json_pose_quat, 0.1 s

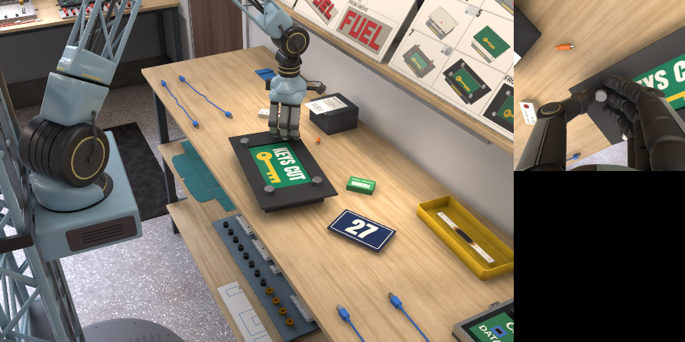R 659 196 81, 0 1 -100, -61 -79 -1, 20, tips 0 -19 176, 30 16 177, 0 24 179, -30 18 177. Camera 98 -1019 869, 29 77 -57, 93 -37 -2
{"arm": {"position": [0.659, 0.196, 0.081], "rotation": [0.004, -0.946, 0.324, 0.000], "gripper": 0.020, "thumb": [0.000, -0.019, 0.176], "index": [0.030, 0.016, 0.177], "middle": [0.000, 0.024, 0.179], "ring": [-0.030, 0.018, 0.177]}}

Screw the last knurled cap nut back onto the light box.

{"arm": {"position": [0.659, 0.196, 0.079], "rotation": [0.004, -0.958, 0.288, 0.001], "index": [0.030, 0.018, 0.177], "middle": [0.000, 0.024, 0.178], "ring": [-0.030, 0.019, 0.177]}}
